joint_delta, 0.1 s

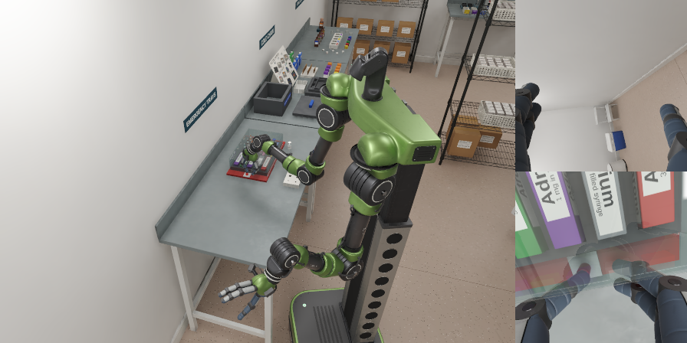R joints 52 10 89 16 -61 155, 422 -607 52, 2 -1 -100, -87 50 -2, 25, tips 0 -21 147, 12 21 146, -12 21 146. L joints 25 0 135 -1 -104 -2, 528 432 317, 86 40 -33, -31 -11 -94, 126, tips 0 75 145, 12 -74 147, -12 -74 147. Torso joints 736. Base. Camera 482 1107 1364, -5 -79 -61, -100 7 -2

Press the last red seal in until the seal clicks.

R499507509493474508506t500494502i500500500m500500500 L500500500500499500500 B500500500
